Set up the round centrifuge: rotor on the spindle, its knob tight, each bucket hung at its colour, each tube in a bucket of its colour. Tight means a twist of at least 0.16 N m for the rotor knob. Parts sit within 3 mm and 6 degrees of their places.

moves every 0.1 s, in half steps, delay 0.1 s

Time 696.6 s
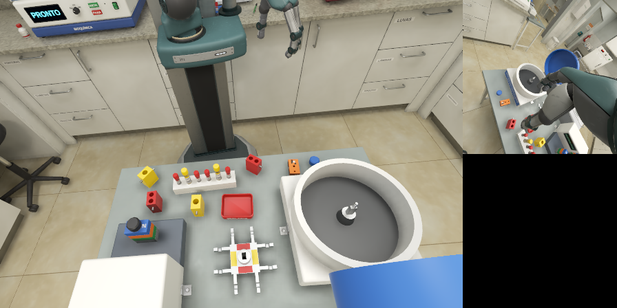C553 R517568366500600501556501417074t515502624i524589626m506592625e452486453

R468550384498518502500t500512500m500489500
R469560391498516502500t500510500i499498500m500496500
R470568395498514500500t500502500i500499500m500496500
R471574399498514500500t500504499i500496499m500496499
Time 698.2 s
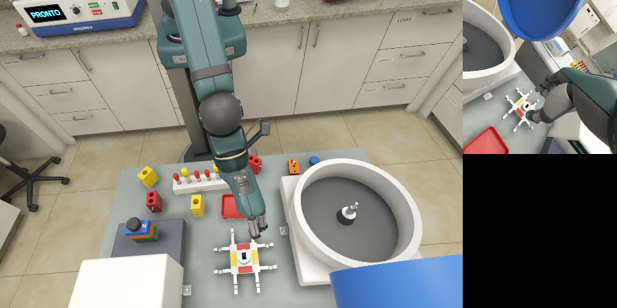C553 R500627294498600500529500404047t515516625i524578626m506579625e471522386

R489562459
R491548470498502500500
R493528482
R497510493
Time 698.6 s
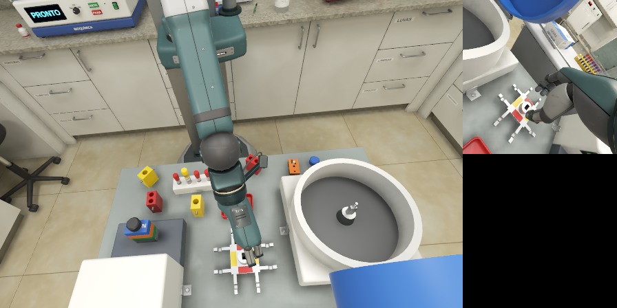C553 R498640287498600500527501404047t515516625i524578626m506579625e471532380

R498502498
hold
hold
R500500500
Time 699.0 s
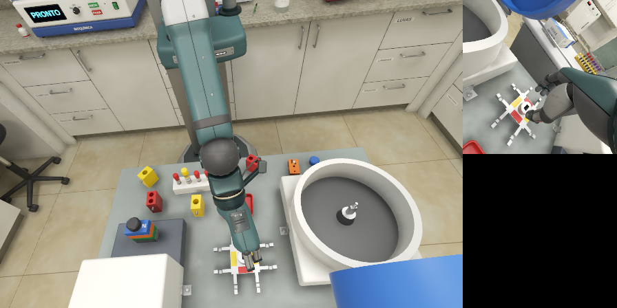C553 R498641286498600500527500404047t515516625i524578626m506579625e471532380

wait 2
R498506498501510492500
R494514497501522484500
R491522496500532476500
R487528494501540472500
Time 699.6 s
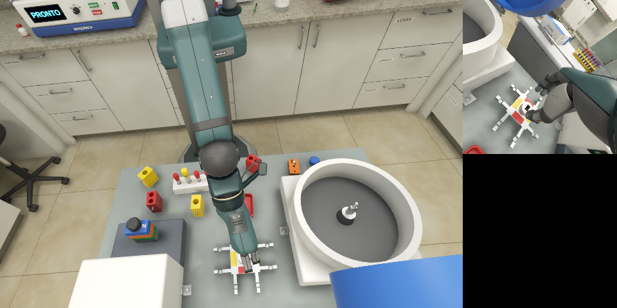C553 R497643286506600500515499401047t515516625i524578626m506579625e470534379

R487530494501540470500
R487530496499538469500
R490522498498530475500
R492514499501520484500
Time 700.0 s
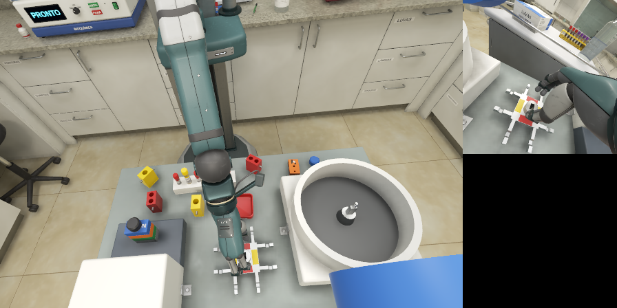C553 R496649284528596495486499401047t515516625i524578626m506579625e469537377

R496508499501510492500
R498504498499504496500
hold
hold
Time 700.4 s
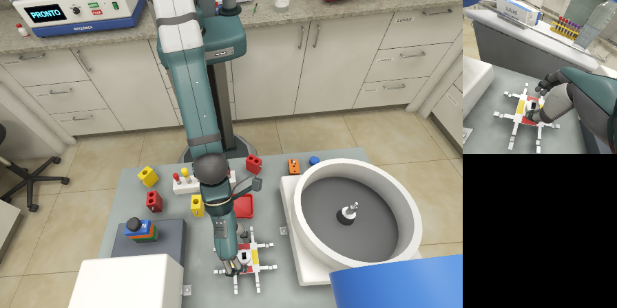C553 R495650284533594493478500402047t515516625i524578626m506579625e468538376

hold
R500516500502498502500
R500532500501496504500t500503500i500497500m500496500
R500536498501494504500t500505499i500497499m500498499
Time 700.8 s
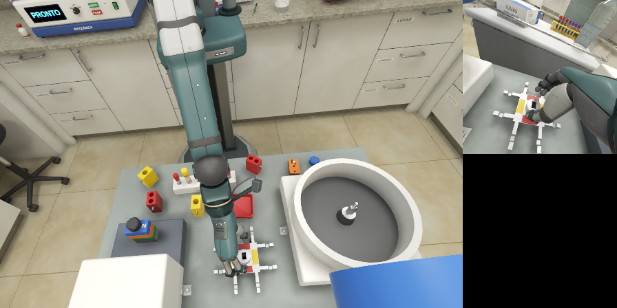C553 R495654284532595494480500402047t515516625i524577626m506578625e469541375

R500528498501494504500t500505500i500495500m500495500
R500518500t500505500i500494500m500495500
hold
R498502500500500500500t500504500i500494500m500495500
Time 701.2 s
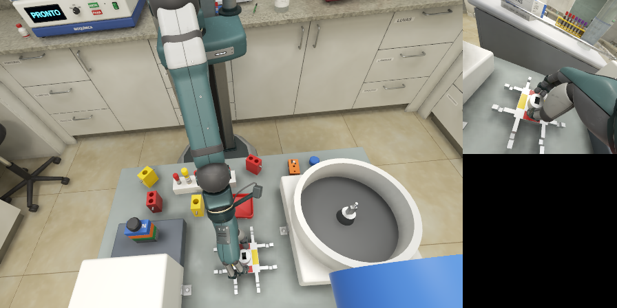C553 R495658283530595495482500402034t515522624i524571626m506572625e469544374

R498502502t500504500i500494500m500495500
Rt500504500i500494500m500495500
R500502500t499499500i500499500m500495500
Rt500503499i500497499m500499499
Rt500508498i499496498m500498499
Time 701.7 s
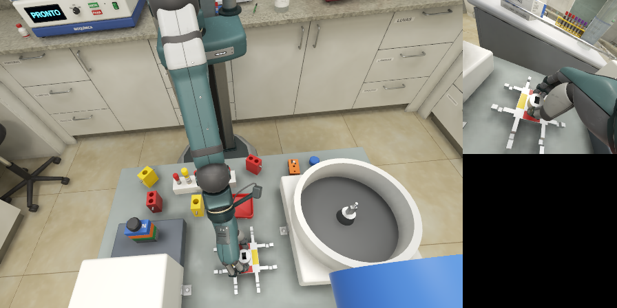C553 R495658283530595495482500402029t515523625i524566626m506567625e469544374

Rt501513497i499494498m500497498
R502502500501492506500
R502502498502484513500
R504502499502472523500
R506502499501460531500t500510498
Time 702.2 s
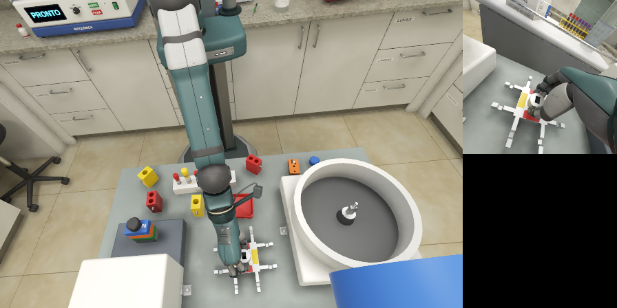C553 R495658284523597498491500400027t516525624i524566625m506567625e469545374

R508502499498454534500
R508502499496450536500
R508502501492450535500
R506504503488450534500
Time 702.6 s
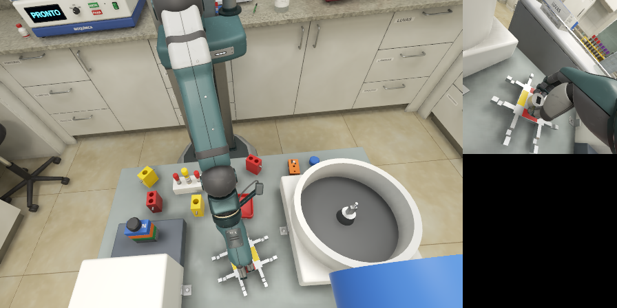C553 R496659284498600499526500403027t516525624i524566625m506568625e471546374

R506504503484450534500
R505504505484452532500
R505506505485462526500
R503508505487474518500
